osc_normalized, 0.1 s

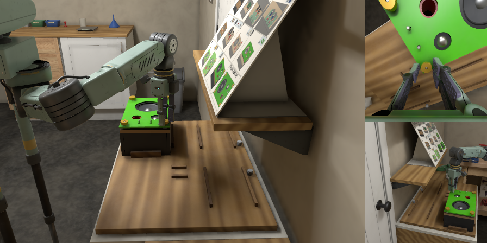R 641 10 155, 0 0 -100, 46 89 0, 31. Base. Camera 680 -913 590, 2 90 -44, 100 -2 0

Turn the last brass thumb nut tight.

[-0.001, 0.001, -0.003, 0.000, 0.000, -0.009, 1.00, 0.000, 0.000, 0.000]
